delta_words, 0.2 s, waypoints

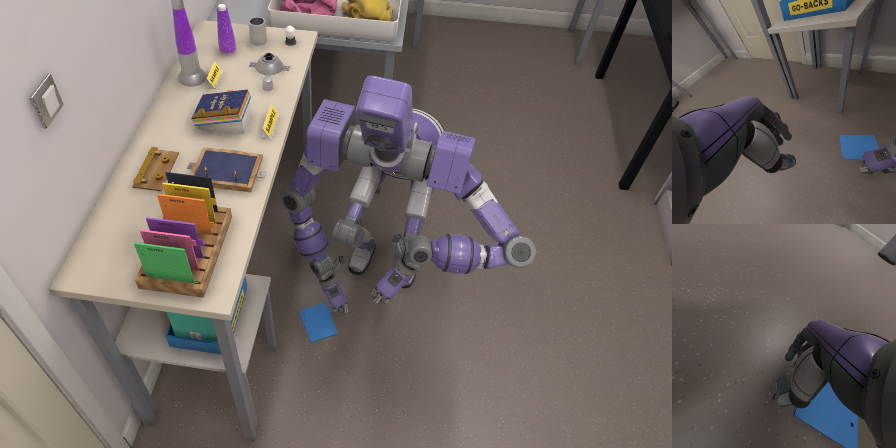R 50 1987 1252, 8 97 21, 44 16 -89, 17, tips 17 24 107, 17 70 108, 6 43 74, -10 40 66. L 174 1592 1046, -9 97 21, 68 -10 73, 24, tips 15 -27 125, 24 -66 126, 6 -66 125, -10 -40 66. Base. Camera 2012, 1 77 64, 100 -2 0

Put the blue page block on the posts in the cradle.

R right 10 up 2 near 16 tipnear 3 tipright 2 close 1t500500500i500500500m500500500r500500499 L up 1 away 1 close 1t500500500i499500500m500500500r500500500 B500500500
